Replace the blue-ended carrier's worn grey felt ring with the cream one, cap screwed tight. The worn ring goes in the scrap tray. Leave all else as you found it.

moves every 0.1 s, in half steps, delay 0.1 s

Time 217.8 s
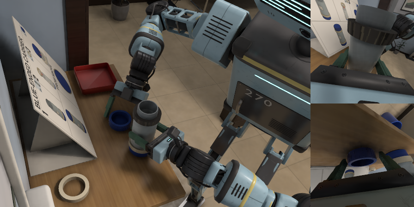C544 R495690421473577442590500457096e525643528 L511670402428517567568500574072e623664336

hold
R500498500500500500460
R500498500500500500460
R500500500500500500460
R500502500500500500460
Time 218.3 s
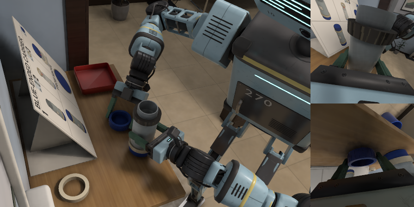C544 R495690421472577442590500457076e525643528 L511670402428517567568500574072e623664336

R500502500500500500490
R500500500500500500490
R500500500500500500490
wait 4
R500480500505500498500
R499460502514500493500
R500456504528500486500
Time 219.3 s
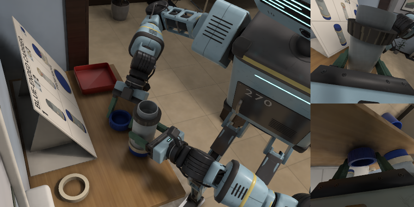C544 R495688421473578443590500457075e525643528 L511670402428517567568500574072e623664336

R501462507542500479500
R500474511550500476500
R499486517553500475500
R500494520553500473500
R499498522553500473500
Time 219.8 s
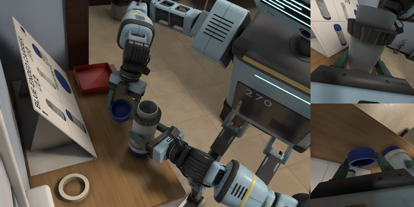C544 R495680424489597477590500457075e505625514 L511670402428517567568500573072e623664336

R497500521553500473500
R499500522553500473500
R499498522553500473500e467452402
R499498522553500473500e472470400
R499500517553500475500
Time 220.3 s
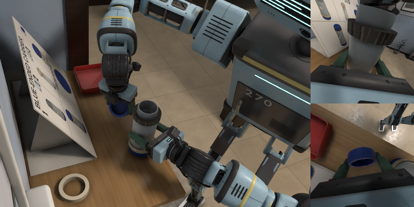C544 R495679430516593532590500457075e492605484 L511670402427517567568500574072e623664336

R500502515550500476500
R501506513545500478500
R499510508534500482500
R498514504523498488500
R501518503516498494500
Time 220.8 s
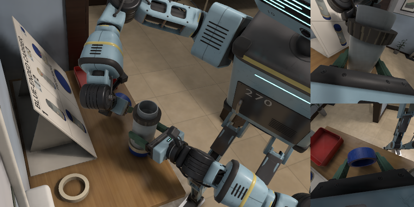C544 R495681433531570564590500456075e489605465 L511670402428517567568500574072e623664336

R502518501
R500516500
R500508500500500500500
hold
hold
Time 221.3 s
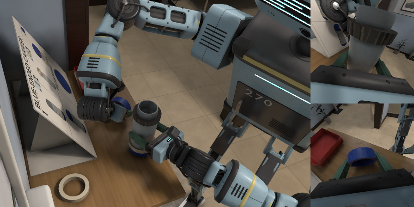C544 R495685433533564569590500457075e489607459 L511670402428517567568500574072e623664336

R500500500500500500521
hold
hold
hold
hold
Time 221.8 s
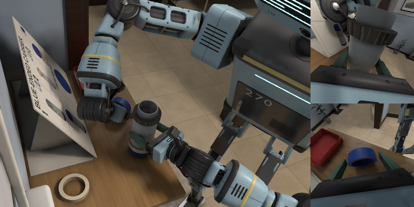C544 R495685433533564569590500457096e489607459 L511670402428517567568500574072e623664336

R500500500492500503500
R500500500483500508500
R500502500475500513500
R498502499469500515500
R498502499467502516500
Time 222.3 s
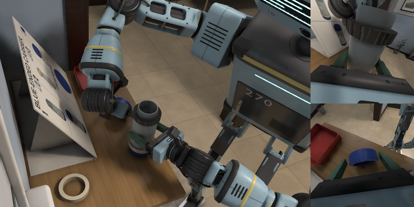C544 R495685433528576559590500457096e489605465 L511670402428517567568500574072e623664336

R501502498466500518500
R501502498466500518500
R499502497467500516500
R499502497467500516500
R499502497466500518500
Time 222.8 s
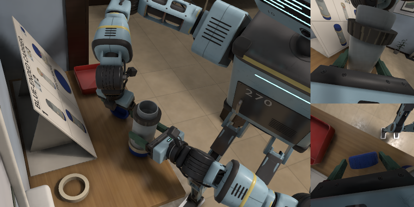C544 R495685433515594531590500457096e492607486 L511670402428517567568500574072e623664336

R500500500464500517500
R500500500465500515500
R499500497467500516500
R499500497466500518500
R499500497466500518500
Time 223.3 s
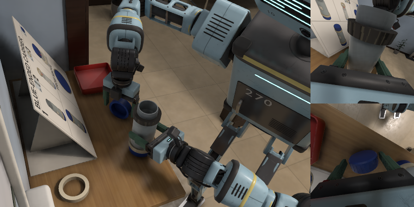C544 R495685432499600499590500457096e501619507 L511670402428517567568500574072e623664336

R500500500467500516500e558562561
R501500498467500516500
R498500499466500518500
R499498497466500518500
R500500500467500516500
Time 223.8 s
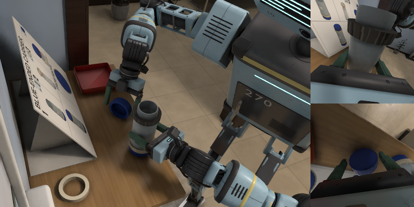C544 R494685432484593467590500457096e517637524 L511670402428517567568500574072e623664336

R500500500469500515500
R498498499472502514500
R499498497477500512500
R501500498485500509500e535506515
R500500500491500505500
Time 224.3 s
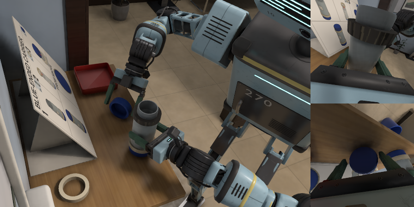C544 R494685432473579445590501457096e537649533 L511670402428517567568500574072e623664336

R500500500493500501500e509488509
R500500500496500500500
hold
hold
R500500500500500500460
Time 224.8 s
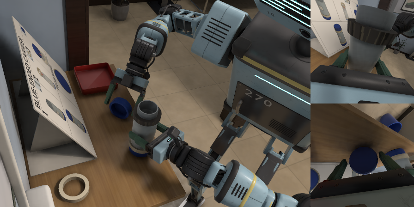C544 R494685432472576442590500457096e539647535 L511670402428517567568500574072e623664336

R500500500500500500460
R500500500500500500460
R500500500500500500460
R500500500500500500490
R500500500500500500490
R500500500500500500490
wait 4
R500484500508500497500
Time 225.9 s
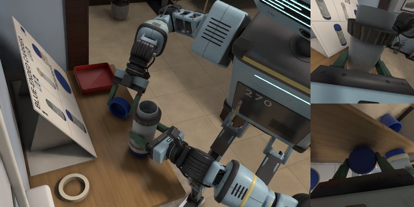C544 R494685432472576442590500457075e539647535 L511670402428517567568500574072e623664336

R502472501517500492500
R502476501529500484500
R501484503540500479500
R500490504550500476500
R500496504553500475500
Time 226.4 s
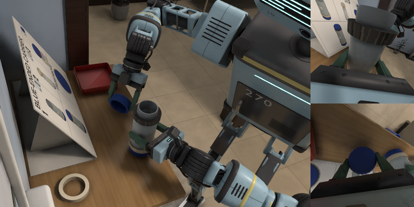C544 R495680432483591463590500457075e524639529 L511670402428517567568500574072e623664336

R502500505555500474500
R502500505553500473500
R502500505553500473500
R502500505553500473500
R502498505553500473500 L500500500
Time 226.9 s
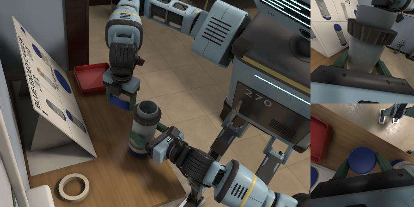C544 R495680434506599513590500457075e500618506 L511670402428517567568500574072e623664336

R502500505553500473500
R503506503553500475500e468476390
R501512503550500476500
R501524503543500477500
R501534503533498484500
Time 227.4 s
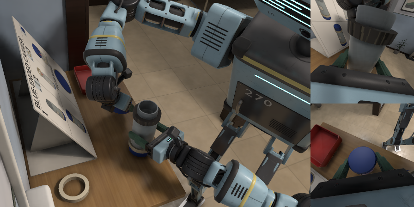C544 R496681435528577558590500456075e490608475 L511670402428517567568500574072e623664336

R501536503522498490500
R501530503511500494500e498506460
R499522502e501496474
R500514500502500501500e500500485
R500508500
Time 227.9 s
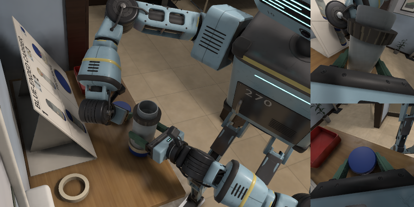C544 R496689435533565569590500457075e489610460 L511670402428517567568500574072e623664336

hold
hold
R500500500500500500525
hold
hold
hold
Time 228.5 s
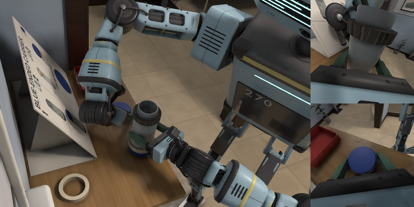C544 R496690435533564569590500457090e489611460 L511670402428517567568500574072e623664336

hold
hold
R500488500497500501500
R500470500492500503500
R500462500478500510500
R498468499464500517500
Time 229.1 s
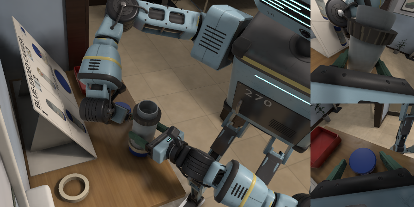C544 R496687435532567567590500457100e489609462 L511670402428517567568500573072e623664336

R499478497455500522500
R500486496450500524500
R498490495449500526500
R498492495449500526500
R498492495455500522500
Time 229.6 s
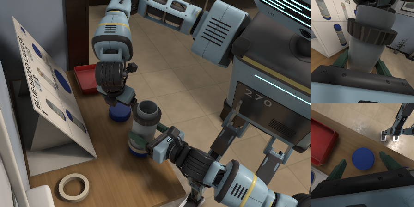C544 R496681434515593533590500457100e493608490 L511670402428517567568500574072e623664336

R497492497467500516500
R499494497477502512500
R501498498483500508500
R499498497489500504500
R498498499492500503500
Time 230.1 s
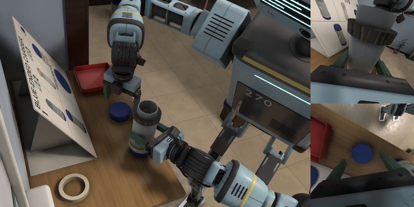C544 R495679433501600504590500457100e501620508 L511670402428517567568500573072e623664336

hold
hold
hold
R501476498500518500503
R501448498500536500500
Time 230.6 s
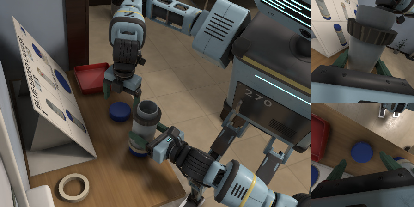C544 R495679433500600500590500457100e503622510 L511670402428517567568500574072e623664336

R502422495500554500500
R507406490500566500500
R511402481501572498500
R515402472503574499500
R523412458503574499500
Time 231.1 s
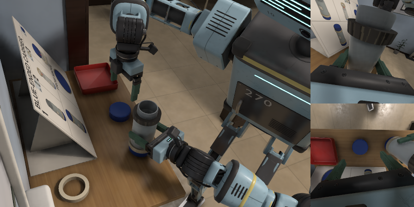C544 R497658431500600499557500418103e501616507 L511670402428517567568500574072e623664336

R530422443500572500500e480430443
R538442429500574500500
R545464419500574500500
R548480412500574500500
R547494414500572500500
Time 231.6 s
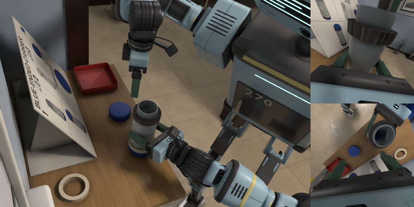C544 R506639414499600500491500400103e496596490 L511670402428517567568500574072e623664336

R540516430500564500500
R526536452498554499500
R513552475498538499500
R503556493498524499500e491518490
R500544500498512499500e492520499
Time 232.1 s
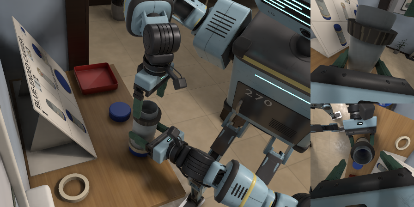C544 R515645398500600501441500420103e496585473 L511670402428517567568500574072e623664336

R499530502e494514504
R499518502e497508503
R499510502
R500504500
hold
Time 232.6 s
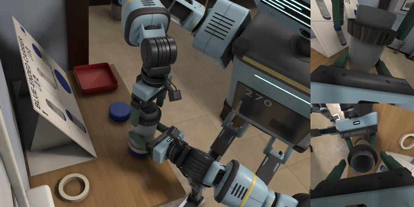C544 R515653398500600500436500423103e495588472 L511670402428517567568500574072e623664336

hold
R498500499500500500460
R499500497500500500460
R499500497500500500460
R500500500500500500460
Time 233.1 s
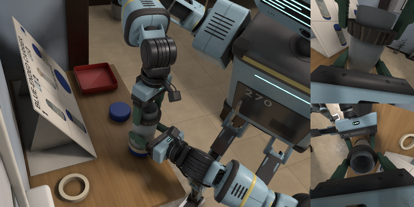C544 R515653398500600500436500423081e494588472 L511670402428517567568500574072e623664336

R500500500500500500490
R500498500500500500490
R500482500500500500490
R500462500
R500448500500498500500
R498442504500496500500
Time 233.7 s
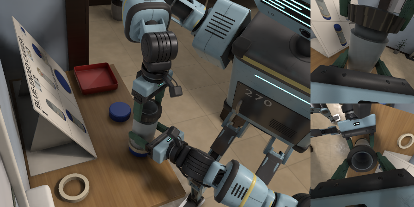C544 R515647398500600500436500423081e495587473 L511670402428517567568500574072e623664336

R488450521500494500500
R474470543500494500500
R457498573500492500500e497550575
R443524597502488501500e498582598
R437540608502488501500
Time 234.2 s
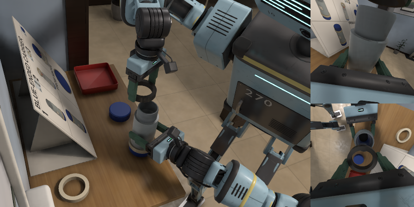C544 R508640410500600499442499419081e496589484 L511670402428517567568500574072e623664336

R437546608502488501500
R439548608502488501500
R439550608502488501500
R437550608502488501500
R437552608502488501500e555600559
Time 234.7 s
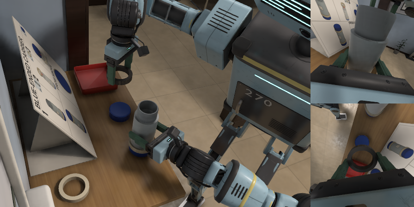C544 R490652439500600499452500413081e502619510 L511670402428517567568500574072e623664336

R439552607502488501500e559574555
R440554605502488501500e558538552
R442560601501488503500e558512552
R447564590501488503500e548496543
R459560567501490503500e535498529
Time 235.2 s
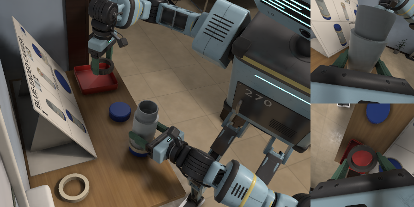C544 R473670469501600499463500407081e520635527 L511670402428517567568500574072e623664336

R475552541501494503500
R487540520502496501500
R495526506
R497512501
hold
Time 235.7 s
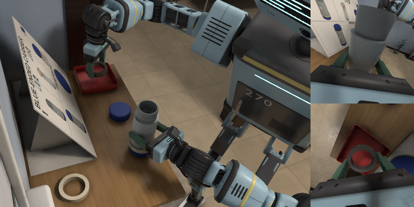C544 R469679474500600500466500406081e523636529 L511670402428517567568500574072e623664336

hold
hold
R497526501
R497550503
R497552503
R500538500
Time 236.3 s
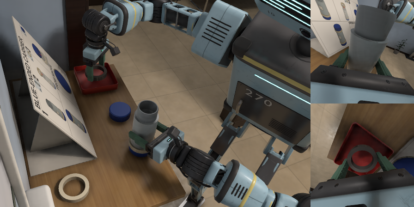C544 R469684475500600500466500406081e523636529 L511670402428517567568500574072e623664336

R500526500
R500518500
R500510500
hold
hold
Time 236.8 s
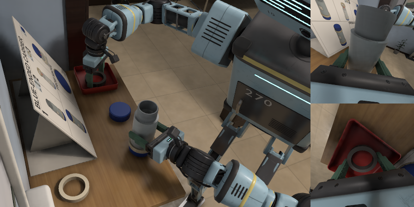C544 R468691475500600500466500406081e523637529 L511670402428517567568500574072e623664336

R500502500500500500510
hold
hold
hold
R500492500
R500478500
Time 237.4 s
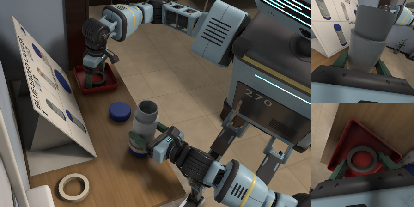C544 R468691475500600500466500406091e523637529 L511670402428517567568500574072e623664336

R500466500
R500460500
R509460491500502500500
R525462474500504500500
R548464451500506500500
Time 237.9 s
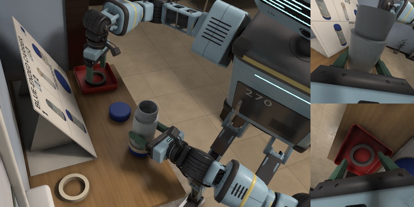C544 R471681472500600500465500406091e523636529 L511670402428517567568500574072e623664336

R568466432500506500500
R582466418500508500500
R587472414500508500500e466476478
R586474409499508497500e453464468
R581474407499508497500e442454454
